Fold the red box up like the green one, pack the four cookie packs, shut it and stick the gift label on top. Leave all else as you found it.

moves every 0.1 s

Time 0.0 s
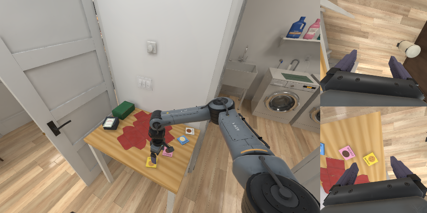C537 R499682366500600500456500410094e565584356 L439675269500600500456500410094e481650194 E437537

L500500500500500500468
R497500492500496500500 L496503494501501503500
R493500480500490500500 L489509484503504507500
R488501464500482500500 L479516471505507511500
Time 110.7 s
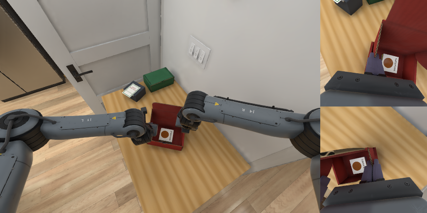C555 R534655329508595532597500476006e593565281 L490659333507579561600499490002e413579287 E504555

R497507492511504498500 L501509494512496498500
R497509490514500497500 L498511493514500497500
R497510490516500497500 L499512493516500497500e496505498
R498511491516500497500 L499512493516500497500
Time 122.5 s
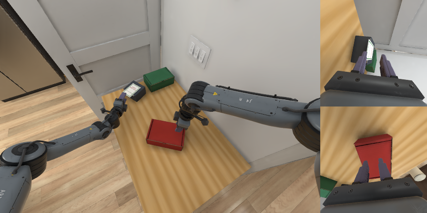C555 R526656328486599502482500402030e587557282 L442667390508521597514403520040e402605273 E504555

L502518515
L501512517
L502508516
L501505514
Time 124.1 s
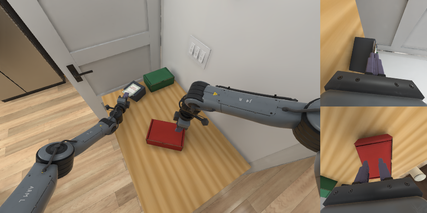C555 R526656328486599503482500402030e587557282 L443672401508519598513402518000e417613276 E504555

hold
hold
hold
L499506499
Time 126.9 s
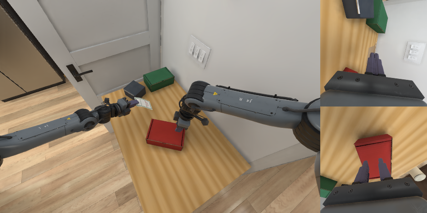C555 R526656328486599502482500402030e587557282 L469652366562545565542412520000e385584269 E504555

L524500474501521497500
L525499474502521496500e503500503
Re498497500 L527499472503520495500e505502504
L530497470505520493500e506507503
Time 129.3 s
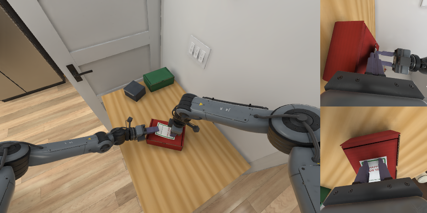C555 R521673328487599503480500402029e580567284 L500669332590530533533406493000e393598271 E504555

hold
hold
hold
L499500500
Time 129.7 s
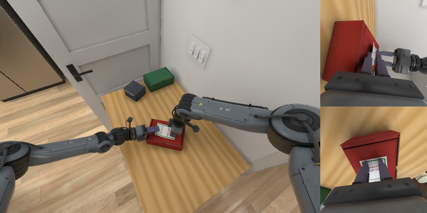C555 R521673328487599503480500402029e580567284 L500669332590530533533406493014e393598271 E504555

L499500500
R500505500 L498499500
L495499499
L489496496
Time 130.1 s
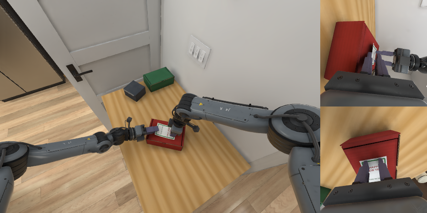C555 R521673328487599503480500402029e580567284 L498668331590530533533406493014e392598271 E504555

L482492493
R499501500499500498500 L473487493
R497494500499500493500 L467480494
R488490502498500491500 L464474494e472475482
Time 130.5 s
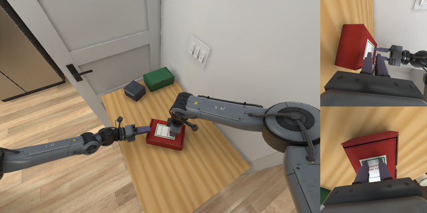C555 R520671328493600502480500402030e576566285 L486661328590530533534406493014e383592265 E504555

R475493506498500492500 L461472494
R475501506498500495500 L464474495500500500540
R485508502e475503501 L470479495500501500540
R497510500500500499500e490504500 L483486497500501500540
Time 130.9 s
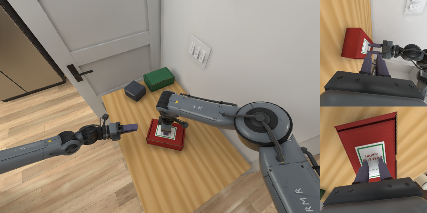C555 R511672330500600500480499402030e561567286 L472651326590530533534406493024e372583255 E504555

R501509501 L494494499500500500540
R500507500 L499499500500500500529
L500500500
R499501500
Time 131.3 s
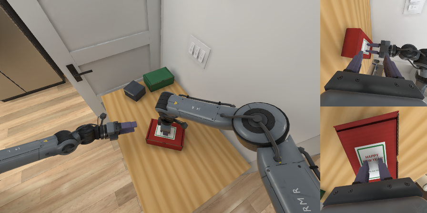C555 R511673330500600500479500402029e560568286 L471650326590530533534406493060e371581254 E504555

R498493501
R489489503
R476492506
R474500505
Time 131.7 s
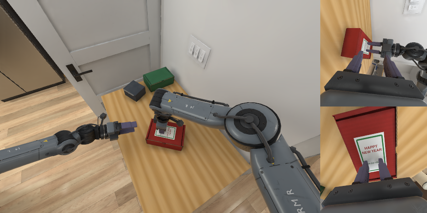C555 R504670332500600500480500402030e555567285 L471649326590530533534406493060e371581254 E504555

R485507502
R496511501
R500510501
R500506500
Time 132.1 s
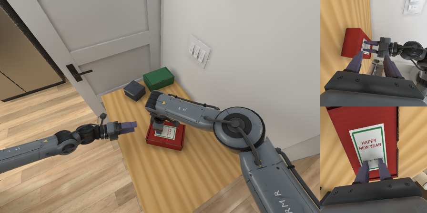C555 R502673332500600500480500402029e549571285 L471650326590530533534406493060e371581254 E504555

R500506500
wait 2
R500497500
R500486499
R503470499
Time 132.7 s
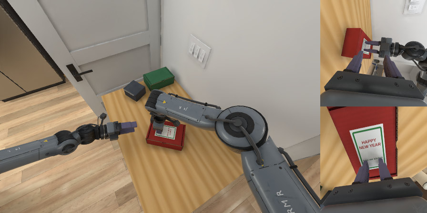C555 R502670332500600500480500402030e550569285 L471650326590530533534406493060e371581254 E504555

R508459499500500500530e514468500
R519457496
R530460494
R533469493
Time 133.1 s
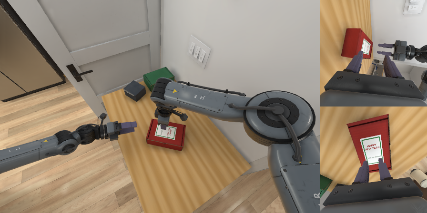C555 R510653331500600500479500402030e562555285 L471650326590530533534406493060e371581254 E504555

R528480494
R515491496
hold
R500500499
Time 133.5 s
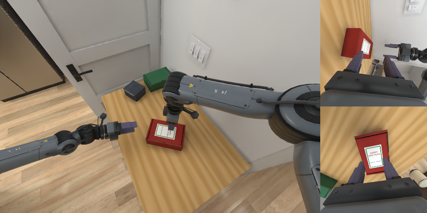C555 R518647329500600500480500402059e570551284 L471650326590530533534406493060e371581254 E504555

hold
hold
hold
hold
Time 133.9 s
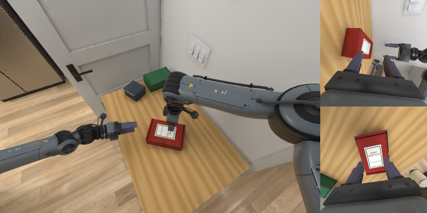C555 R518647329500600500480500402060e570551284 L471650326590530533534406493060e371581254 E504555

hold
hold
hold
hold
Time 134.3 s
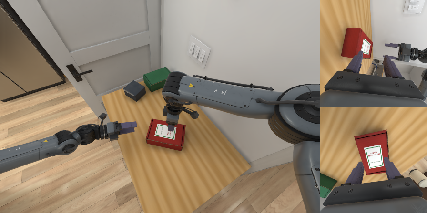C555 R518647329500600500480500402060e570551284 L471650326590530533534406493060e371581254 E504555

done
